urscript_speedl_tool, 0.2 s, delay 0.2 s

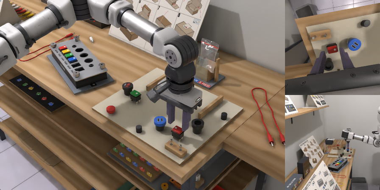R 72 667 763, -1 100 1, -76 -2 65, 37. Base. Camera 736, -2 60 80, 100 4 0

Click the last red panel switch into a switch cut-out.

speedl(in_tool([0.000, -0.001, 0.022, 0.00, 0.00, 0.02]), a=5)
rq_move(170)
set_base([0.000, 0.000, 0.00])
